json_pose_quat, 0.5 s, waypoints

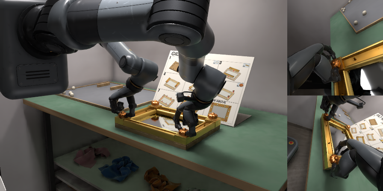R 474 -216 47, -1 1 -100, 28 96 1, 16, tips 17 24 108, 26 69 108, 6 45 63, -13 42 57. L 385 46 46, 0 1 -100, 51 -86 -1, 16, tips 17 -24 108, 26 -69 108, 6 -45 63, -14 -43 56. Base. Camera -112 -860 393, 53 81 -25, 84 -55 1
{"right": {"position": [0.474, -0.216, 0.047], "rotation": [0.005, -0.144, -0.990, -0.003], "gripper": 0.016, "thumb": [0.017, 0.024, 0.108], "index": [0.026, 0.069, 0.108], "middle": [0.006, 0.045, 0.063], "ring": [-0.013, 0.042, 0.057]}, "left": {"position": [0.385, 0.046, 0.046], "rotation": [0.004, -0.964, -0.265, -0.001], "gripper": 0.016, "thumb": [0.017, -0.024, 0.108], "index": [0.026, -0.069, 0.108], "middle": [0.006, -0.045, 0.063], "ring": [-0.014, -0.043, 0.056]}, "base": [0.000, 0.000, 0.000]}

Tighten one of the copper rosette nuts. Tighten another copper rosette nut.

{"right": {"position": [0.475, -0.215, 0.046], "rotation": [0.004, -0.138, -0.990, -0.003], "gripper": 0.021, "thumb": [0.016, 0.022, 0.108], "index": [0.026, 0.073, 0.109], "ring": [-0.013, 0.041, 0.057]}, "left": {"rotation": [0.003, -0.964, -0.265, -0.002], "gripper": 0.020, "thumb": [0.017, -0.022, 0.108], "index": [0.026, -0.071, 0.108], "ring": [-0.013, -0.042, 0.056]}}
